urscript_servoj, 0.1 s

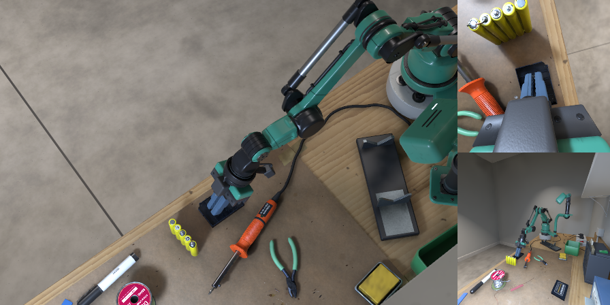R joints -40 53 138 0 60 0, 372 308 16, 39 32 -87, 64 -77 0, 4. Camera 220 814 1341, 10 -42 -90, -99 -14 -4
servoj([-0.6936, 0.9311, 2.4152, -0.0036, 1.0465, 0.0001])
rq_move(241)

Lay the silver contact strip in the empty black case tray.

rq_move(204)
